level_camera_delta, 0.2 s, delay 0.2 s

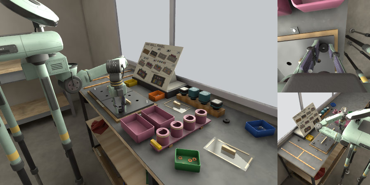R -138 463 801, 0 100 0, -90 0 -44, 27. Base. Camera 514, -3 42 91, 100 7 0

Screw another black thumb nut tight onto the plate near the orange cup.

R499500500500500501515
